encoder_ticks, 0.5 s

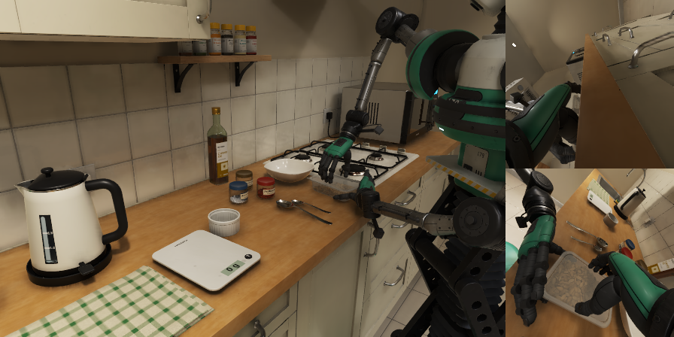R joints -3 121 -61 129 67 16 5, 229 -375 973, 1 1 -100, 82 57 2, 77, tips 15 1 124, 21 93 125, 4 93 125, -13 93 121, -27 94 107. L joints 19 -2 -77 72 111 -28 -167, 199 -331 924, 41 -85 -32, 86 48 -19, 96, tips 2 11 119, 21 -99 124, 4 -137 114, -16 -139 103, -39 -125 83. Torso joints 420. Camera 603 745 1385, -6 -95 -32, -100 7 -1
2009,3426,1359,3518,2814,2232,2110,77,15,1,124,21,93,125,4,93,125,-13,93,121,-27,94,107,2265,2025,1173,2868,3314,1729,143,96,2,11,119,21,-99,124,4,-137,114,-16,-139,103,-39,-125,83,420

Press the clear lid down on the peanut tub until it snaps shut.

1902,3592,1449,3486,2699,2375,2326,77,15,1,124,21,93,125,4,93,125,-13,92,121,-27,94,107,2280,2032,1154,2883,3294,1750,171,96,2,14,118,21,-101,124,4,-139,112,-16,-141,100,-39,-125,83,420
